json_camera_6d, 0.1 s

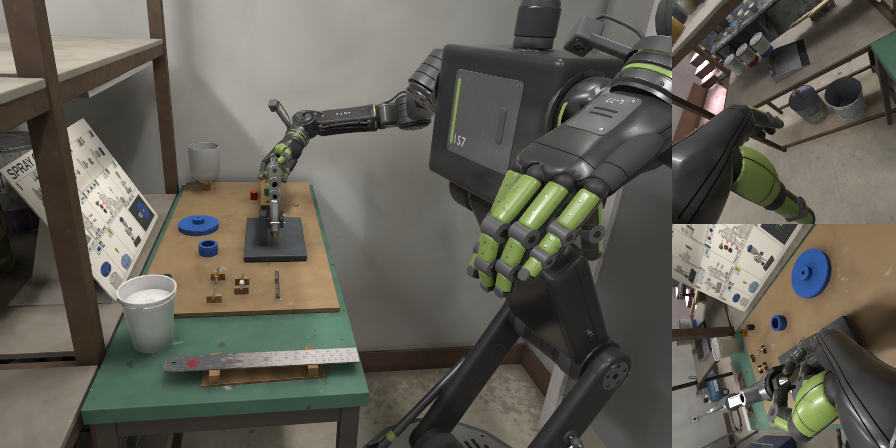R -147 -132 1192, 12 41 -90, -73 66 20, 7, tips 18 31 107, 18 61 108, 6 45 69, -10 42 62, -22 40 56. L 170 28 410, -4 92 40, 92 -12 37, 96, tips 15 12 123, 21 -106 124, 4 -106 125, -13 -107 122, -28 -104 102. Base. Camera 534, 4 -92 -40
{"right": {"position": [-0.147, -0.132, 1.192], "rotation": [-0.676, -0.632, -0.378, -0.727, 0.656, 0.202], "gripper": 0.007, "thumb": [0.018, 0.031, 0.107], "index": [0.018, 0.061, 0.108], "middle": [0.006, 0.045, 0.069], "ring": [-0.010, 0.042, 0.062], "little": [-0.022, 0.040, 0.056]}, "left": {"position": [0.170, 0.028, 0.410], "rotation": [-0.386, -0.385, 0.839, 0.922, -0.117, 0.370], "gripper": 0.096, "thumb": [0.015, 0.012, 0.123], "index": [0.021, -0.106, 0.124], "middle": [0.004, -0.106, 0.125], "ring": [-0.013, -0.107, 0.122], "little": [-0.028, -0.104, 0.102]}, "base": [0.000, 0.000, 0.000]}

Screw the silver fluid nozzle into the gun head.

{"right": {"position": [-0.148, -0.133, 1.191], "rotation": [-0.676, -0.633, -0.378, -0.727, 0.656, 0.201], "gripper": 0.009, "thumb": [0.020, 0.029, 0.107], "index": [0.017, 0.064, 0.108], "middle": [0.006, 0.045, 0.069], "ring": [-0.010, 0.042, 0.062], "little": [-0.021, 0.041, 0.055]}, "left": {"position": [0.170, 0.028, 0.410], "rotation": [-0.386, -0.385, 0.839, 0.922, -0.118, 0.370], "gripper": 0.096, "thumb": [0.015, 0.012, 0.123], "index": [0.021, -0.106, 0.124], "middle": [0.004, -0.106, 0.125], "ring": [-0.013, -0.107, 0.122], "little": [-0.028, -0.104, 0.102]}, "base": [0.000, 0.000, 0.000]}
